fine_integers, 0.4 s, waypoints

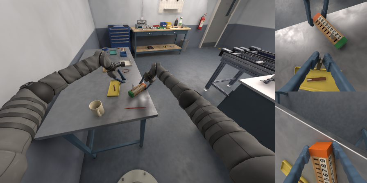R 785 -42 32, 32 32 -89, -62 -64 -45, 58. L 717 130 137, 32 -39 -87, -93 7 -37, 12. Camera 103 2 583, 73 1 -68, 2 -100 0
78519,-4239,3212,-25011,10204,-2461,5845,71742,12986,13687,19762,-22797,8101,1154

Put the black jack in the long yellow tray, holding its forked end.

78559,-4198,2897,-24963,10205,-2495,5354,70950,17936,11227,15893,-28457,4790,19
